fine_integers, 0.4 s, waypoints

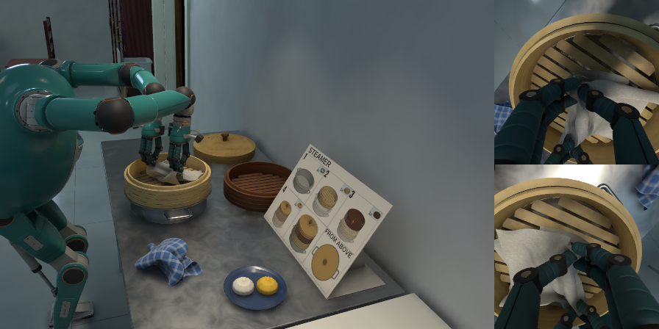R 454 -323 171, -11 -11 -99, -70 -70 15, 0, tips 0 -9 145, 12 2 146, -12 2 145. L 375 -242 167, -11 -11 -99, 69 71 -16, 0, tips 0 9 145, 12 -5 146, -12 -4 146. Base. Camera 204 -1544 764, 34 84 -42, 93 -35 6
45362,-32341,17070,27657,-11518,-844,0,0,-918,14467,1152,201,14565,-1151,172,14550,37546,-24215,16721,-11621,-28470,2246,0,0,894,14474,1152,-451,14574,-1152,-409,14602,0,0,0

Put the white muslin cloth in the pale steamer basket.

42995,-34656,13470,27329,-11381,-1076,55,0,1629,12966,1152,-1717,13483,-1151,-1670,13488,35180,-26531,13121,-11547,-28311,2796,0,0,-1643,12962,1152,1465,13558,-1151,1588,13491,63,3,-7
